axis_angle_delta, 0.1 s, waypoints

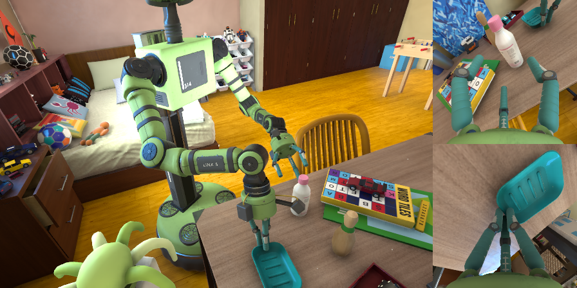R 613 -305 25, 27 -22 -94, 74 -58 34, 9. L 591 -63 80, 67 -70 -27, -72 -69 0, 83. Camera 774 -629 557, -57 63 -53, 78 62 -9

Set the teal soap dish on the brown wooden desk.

right position: -0.3 0.4 1.5; rotation: -0.66 -0.75 -0.02 0.1; gripper: 0.0
left position: 0.0 0.0 -0.1; gripper: 8.2
